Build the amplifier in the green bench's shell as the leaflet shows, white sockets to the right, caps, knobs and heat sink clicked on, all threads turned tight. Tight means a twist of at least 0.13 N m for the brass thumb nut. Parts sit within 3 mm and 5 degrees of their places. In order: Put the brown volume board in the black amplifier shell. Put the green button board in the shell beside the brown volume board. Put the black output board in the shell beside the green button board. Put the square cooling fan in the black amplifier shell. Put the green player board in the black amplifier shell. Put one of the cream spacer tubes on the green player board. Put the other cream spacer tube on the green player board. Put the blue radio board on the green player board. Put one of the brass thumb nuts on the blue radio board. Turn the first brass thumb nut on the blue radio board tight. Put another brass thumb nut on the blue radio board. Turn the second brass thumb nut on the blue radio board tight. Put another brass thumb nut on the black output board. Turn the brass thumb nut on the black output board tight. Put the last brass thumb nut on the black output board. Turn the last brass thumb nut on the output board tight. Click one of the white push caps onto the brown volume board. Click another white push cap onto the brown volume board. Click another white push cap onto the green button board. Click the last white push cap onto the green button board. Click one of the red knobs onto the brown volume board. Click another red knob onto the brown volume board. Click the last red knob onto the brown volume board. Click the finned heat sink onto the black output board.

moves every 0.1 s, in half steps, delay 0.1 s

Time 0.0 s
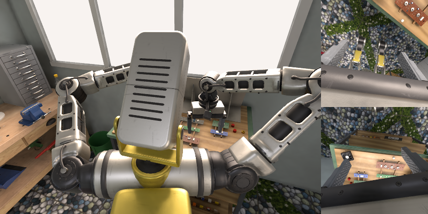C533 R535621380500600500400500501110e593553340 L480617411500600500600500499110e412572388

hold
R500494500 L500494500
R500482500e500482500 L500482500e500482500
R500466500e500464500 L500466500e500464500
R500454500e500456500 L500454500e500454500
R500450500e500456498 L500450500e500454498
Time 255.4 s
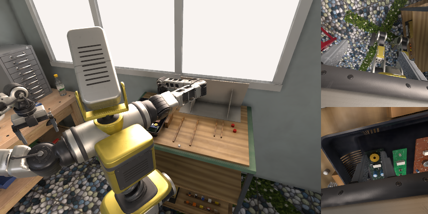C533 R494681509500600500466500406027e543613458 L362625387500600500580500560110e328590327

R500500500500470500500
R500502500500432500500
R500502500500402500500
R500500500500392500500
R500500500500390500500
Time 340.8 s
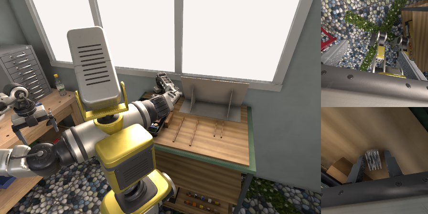C533 R487686552490598514583500556042e510632474 L362625387500600500580500560110e328590327

R500500500500500500460
R500500500500500500470
hold
R502498498
R503478496
R503452492500498500500
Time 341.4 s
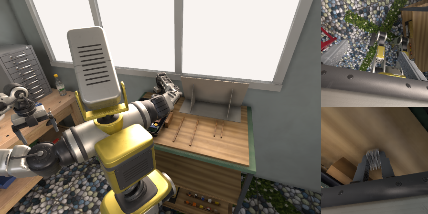C533 R488686552490598514583500556023e510632474 L362625387500600500580500560110e328590327

R503434484500496500500
R499432473500490500500
R484444451500478500500
R468460427500464500500
R457480411498454500500
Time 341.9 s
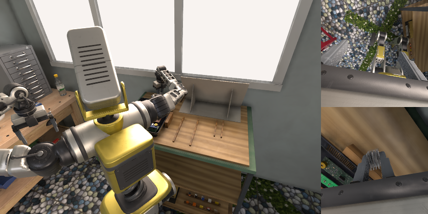C533 R487671545489598514578499563023e519628471 L362625387500600500580500560110e328590327

R452494404498448500500
R450506404498448502500
R453514410498452502500
R468528438498466502500e517508485
R485536471498484502500e506514491
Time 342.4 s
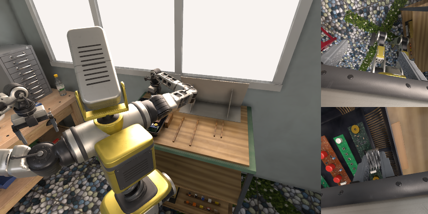C533 R475669521485598508543499590023e532626464 L362625387500600500580500560110e328590327

R495528491
R498510498500498500500
hold
hold
R500504502500502500500
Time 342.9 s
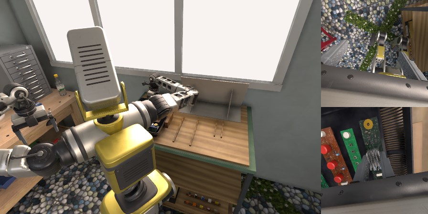C533 R473674517484598506536500593023e533628463 L362625387500600500580500560110e328590327

R498508502
R498514502
R500518500
R500520500
R500518500
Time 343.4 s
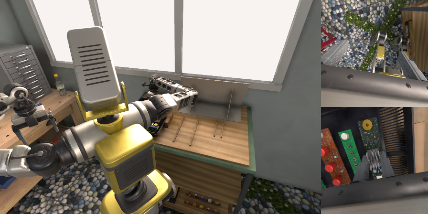C533 R472677517484598506537500593023e532629463 L362625387500600500580500560110e328590327

R500512500
hold
hold
hold
R500506500
R500516500
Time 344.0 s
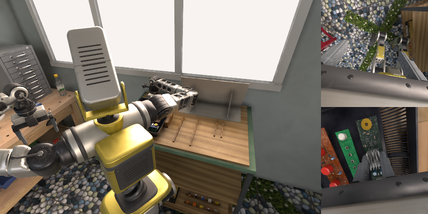C533 R472680517484598506537500593023e532630463 L362625387500600500580500560110e328590327

R500520500
R500520500
hold
hold
R502510500
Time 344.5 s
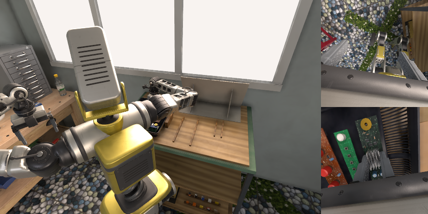C533 R472681517484598507537500593023e532630463 L362625387500600500580500560110e328590327

R502502500
R502500500
hold
hold
R502500500500500500510
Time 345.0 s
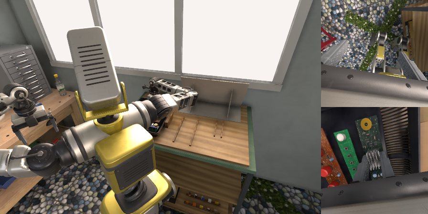C533 R472681517484598507537500593023e532630463 L362625387500600500580500560110e328590327

R502500500500500500508
R500500500
hold
R498488500
R500464500
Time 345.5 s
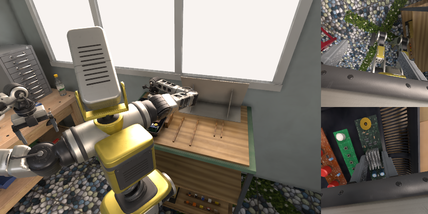C533 R473681517484598507537500593031e532630463 L362625387500600500580500560110e328590327

R499440496500508500540
R494424489500520500540
R487420479498538500540
R485422471498556500540
R482428464500566500532
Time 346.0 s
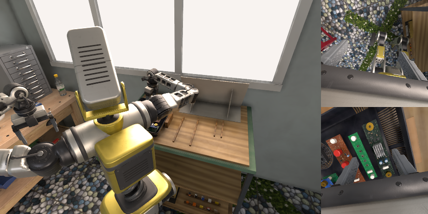C533 R471663514486598510555500583088e533626464 L362625387500600500580500560110e328590327

R480430462500572500500
R480432462500574500500e480486519
R480436462500572500500e480476521
R484446467498562500500e480472521
R486460475498548502500e485476516
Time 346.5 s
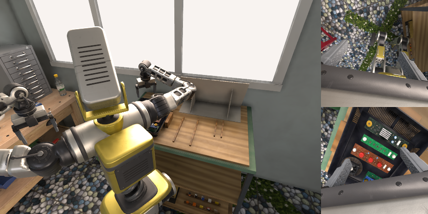C533 R466645504495598517595499532105e529622468 L362625387500600500580500560110e328590327

R493476484500530502500e490486508
R497490493500512500500e493494505
hold
hold
hold
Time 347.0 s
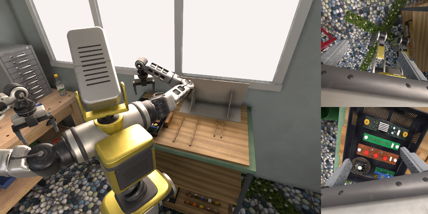C533 R464640501498598518599499514105e526618470 L362625387500600500580500560110e328590327

hold
hold
hold
hold
hold
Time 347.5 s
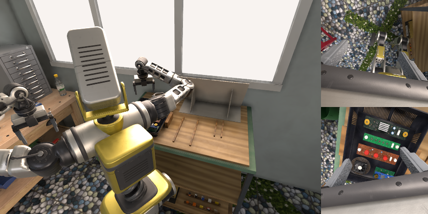C533 R464640501498598517599500515105e526618470 L362625387500600500580500560110e328590327

hold
hold
hold
hold
hold
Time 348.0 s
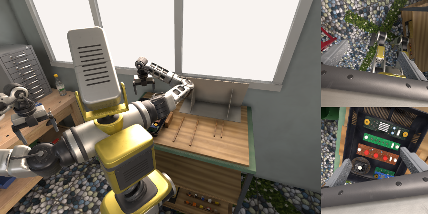C533 R464640501498598517599500515105e526618470 L362625387500600500580500560110e328590327

done
